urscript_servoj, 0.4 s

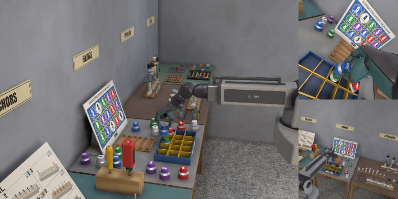R joints 6 86 28 1 -50 -2, 665 -51 926, 0 -1 -100, 100 -8 0, 25, tips 15 26 122, 23 66 123, 6 66 123, -8 28 65, -17 31 56. Torso joints 657. Base. Camera 428 1379 1639, 20 -91 -36, -98 -21 -1
servoj([0.1110, 1.5095, 0.028, 0.0162, -0.8642, -0.0407])
rq_move(187)
set_thumb([0.015, 0.026, 0.122])
set_index([0.023, 0.066, 0.123])
set_middle([0.006, 0.066, 0.123])
set_ring([-0.008, 0.028, 0.065])
set_little([-0.017, 0.031, 0.056])
set_torso([0.657])
set_base([0.000, 0.000, 0.0000])

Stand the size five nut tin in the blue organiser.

servoj([-0.0842, 1.4965, 0.021, -0.2094, -0.8781, 0.3531])
rq_move(227)
set_thumb([0.015, 0.041, 0.118])
set_index([0.022, 0.058, 0.121])
set_middle([0.006, 0.059, 0.120])
set_ring([-0.008, 0.029, 0.063])
set_little([-0.016, 0.031, 0.057])
set_base([0.000, 0.000, 0.0005])
